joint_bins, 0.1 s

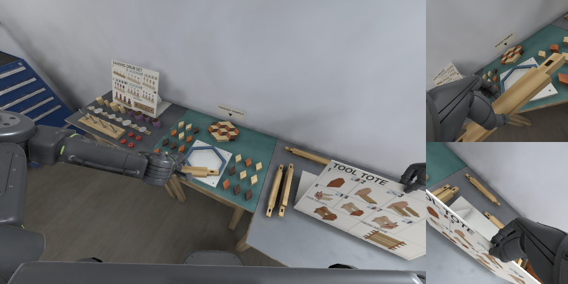R joints 28 105 -51 90 102 -60 15, 328 -587 284, -44 22 -87, 78 -39 -49, 0, tips 13 33 104, 20 43 106, 6 44 105, -8 33 51, -17 32 46. L joints 90 45 -124 131 25 -69 105, 423 130 207, 1 0 -100, -100 6 -1, 32, tips 13 -16 104, 19 -61 105, 5 -60 105, -8 -34 49, -17 -32 45. Torso joints 926. Base. Camera 130 -1 740, 63 1 -78, 2 -100 0

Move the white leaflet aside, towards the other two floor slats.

128 126 129 126 127 128 128 0 128 128 128 128 128 128 128 128 128 128 128 128 128 128 128 128 128 128 128 128 128 128 55 128 128 128 128 128 128 128 128 128 128 128 128 128 128 128 128 128 128 128
